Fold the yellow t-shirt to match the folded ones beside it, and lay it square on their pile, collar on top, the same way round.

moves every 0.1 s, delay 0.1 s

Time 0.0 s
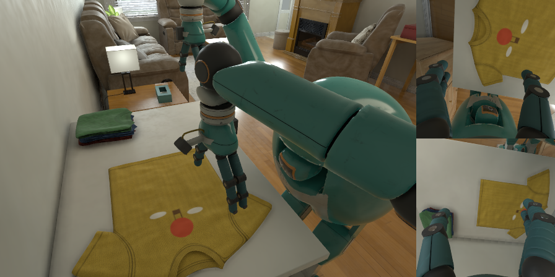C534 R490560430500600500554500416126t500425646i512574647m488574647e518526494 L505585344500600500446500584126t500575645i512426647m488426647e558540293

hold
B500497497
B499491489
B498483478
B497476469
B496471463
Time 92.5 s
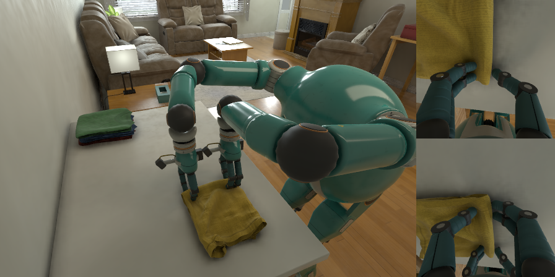C534 R487630379507599490465512593025t500476646i512518646m488518647e485569459 L516630392501599488466511593025t500519645i512477647m488476646e540558330

R500503500t500503500i500495500m500495500 L500502499t500496500i500505500
R500503500t500500499i500495500m500495500 Lt500496500i500505500m500504500
R500502500i500495500m500494500 L500502500t500496500i500505500m500505500
Ri500495500m500494500 L500502499t500495500i500506500
R500502499i500494500m500494500 Lt500495500m500505500
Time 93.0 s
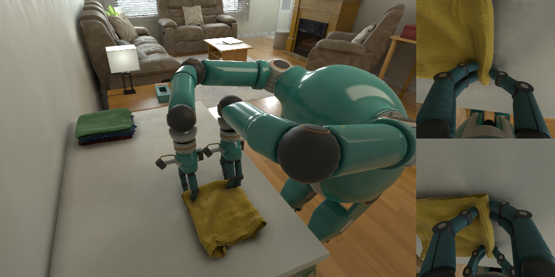C534 R488630379507599490466512593017t500478645i512512647m488512647e485569459 L516630391501599488466511593016t500514645i512480647m488480647e541558329

Ri500494499m500493499 Lt500495500i500507499m500506500
R500502499t500499500i500494499m500493499 L500502500t500495500i500507499
R500502499i500494499m500493499 Lt500494500i500502499m500506500
Rm500494499 L500503500t500494499m500507499
Ri500494500 Lt500497499i500503499m500503499
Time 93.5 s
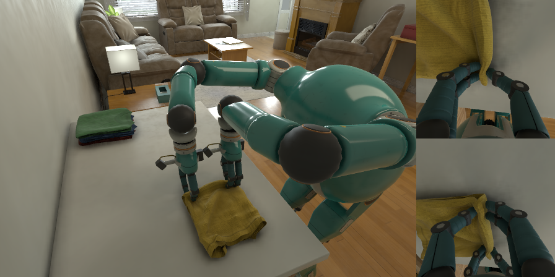C534 R488630379507599490466511593013t500476645i512506647m488505647e485569458 L517630391501599488466511593008t500509646i512483648m488482648e541558329

Rt500509498i500494497m500493497 Lt500491495i500510497m500510496
Rt500517494i500488493m500487493 Lt500483491i500517495m500516494
Rt500524490i500484490m500482490 Lt500478487i500521492m500520492
Rt500521491
Rt500520492i500486493
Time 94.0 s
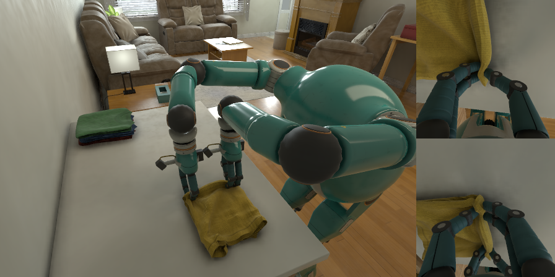C534 R488630379507599490465511593003t500480644i512501645m488500646e485569458 L517630391501599488466511593002t500504644i512484647m488484647e541558329

Rm500485492
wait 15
R500499500501498500500 L500499500501498500500
R500495499501496500500 L501496499501497500500
R501492498 L501493498501498500500
R501490498500500501500 L501490497
R500488498 L501488497
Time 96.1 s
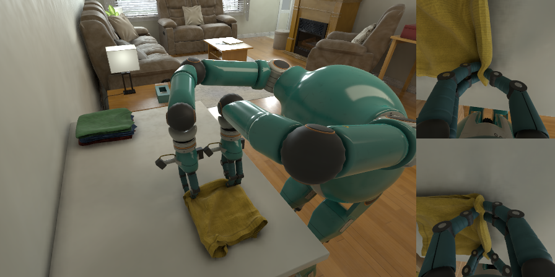C534 R488628378507599491462511592003t500481644i512501646m488500646e486568458 L517628390501599489463510592002t500504644i512485647m488485647e542557328

R500487497501501501500 L501487497501501500500
R501486497 L501486497
R501485497501501500500 L502485496
R501484497 L502484496501500501500e507490496
R501484496501500500500 L501483496e508489495
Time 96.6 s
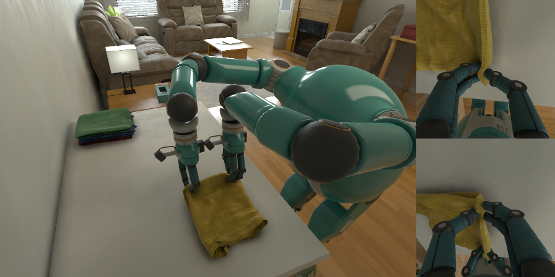C534 R488620377506600493464509593003t500481644i512501646m488500646e487564456 L518620388501600490464509593002t500504644i512485647m488485647e545553326

R501482495 L501482496501501500500e508489495
R502481495501501500500 L502482495
R502481495501501501500 L502482494501500500500
R502482494 L502481494
R502481493501500500500 L502480493501500501500
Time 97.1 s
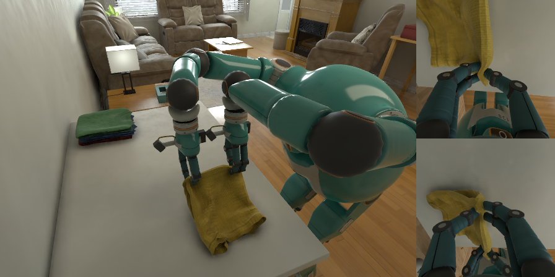C534 R489610374505600494464507593003t500481644i512501646m488500646e489559452 L519610385500600492464507593002t500504644i512485647m488485647e549548323

R502480493501500500500 L502480493
R501480493 L501481493
R501480493501500501500 L501480494501500500500
R500480495 L501480495
R500480495 L501480495
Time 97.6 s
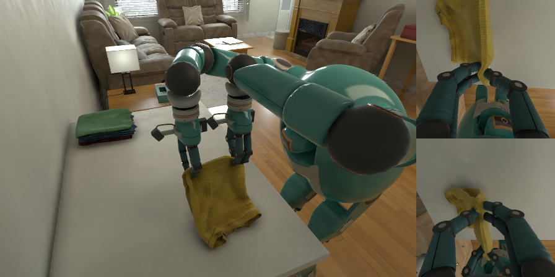C534 R490599371504600496464505593003t500481644i512501646m488500646e493554447 L519599382499600494464505593002t500504644i512485647m488485647e554544320

R500481497500501500500 L500480497500501500500
R499481499 L499481499
R498481500500501500500 L499481500
R498481500 L498481499
R499482500 L499482499499501499500e503490505
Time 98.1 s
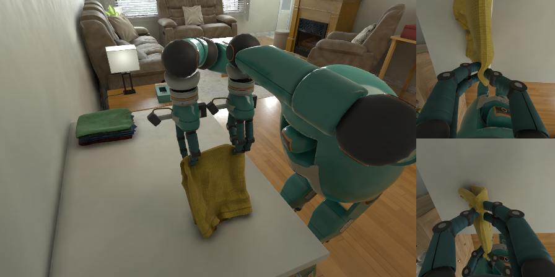C534 R490589370504600496465505594003t500481644i512501646m488500646e496549444 L519589381499600494465505594002t500504644i512485647m488485647e556540320

R498483500499501499500e505490499 L499484500
R498484500 L498484501498501500500
R498484501498501500500 L498484500
R498486501 L498486500499501500500
R497486501499501500500 L498487500499501499500
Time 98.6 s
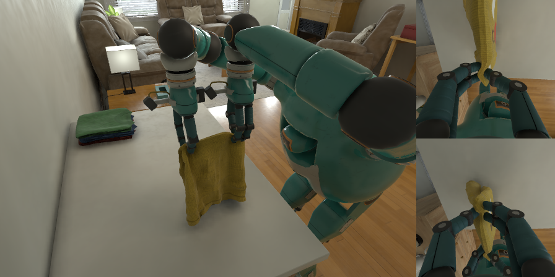C534 R489580370505600494466508594003t500481644i512501646m488500646e498544443 L518580380499600492466507594002t500504644i512485647m488485647e557536323

R498488501499501499500 L498488501
R498489501 L499489501498500500500
R498491501499500500500 L499491501
R499493501499500500500 L499492501
R499496501 L499495500
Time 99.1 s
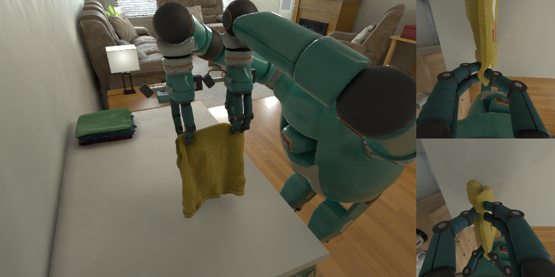C534 R488574370506600492467509594003t500481644i512501646m488500646e500542443 L517574381500599490467510594002t500504644i512485647m488485647e557533326

R499498500 L499498500500501500500
hold
hold
hold
hold
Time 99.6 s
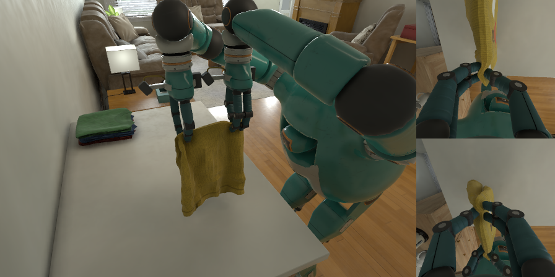C534 R488573371506599492467510594003t500481644i512501646m488500646e500541443 L517573381500599490468510594002t500504644i512485647m488485647e556533326

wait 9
R499499502499502500500 L500500500499502499500
R498499504499504500500 L499499500499504499500
R497498506499506499500 L498498500499505500500
R496498506498506499500 L499497500499506500500
R496497506498506500500 L499497500498506500500
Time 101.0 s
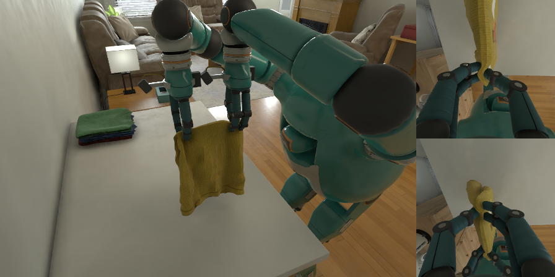C534 R487573372506599490472511595003t500481644i512501646m488500646e499541445 L517573381500599489473511596002t500504644i512485647m488485647e556533327

R496497507498507500500 L498497500498507499500
R496496508498508499500 L497497500498508499500e500496504
R496497509498509499500 L497497499498509500500
R495497509498509500500 L497497499498509500500e505491504
R495497509498509500500 L497497499498509500500
